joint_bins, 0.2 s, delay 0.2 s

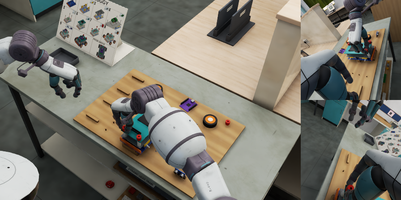R joints 136 37 -84 106 105 -62 -11, 701 46 889, -2 -1 -100, 18 98 -1, 5, tips 22 37 154, 27 70 155, 9 55 87. L joints 151 73 -86 120 105 -70 4, 641 263 983, 0 -1 -100, -70 72 0, 13, tips 22 -34 153, 23 -81 155, 9 -55 93. Torso joints 197. Base. Camera 111 -545 1905, 54 42 -72, 61 -79 0

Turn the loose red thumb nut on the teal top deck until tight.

128 128 128 128 128 128 128 22 126 115 129 126 140 130 128 128 128 128 128 128 128 128 128 128 29 128 128 128 128 128 128 128 128 128 128 128 128 128
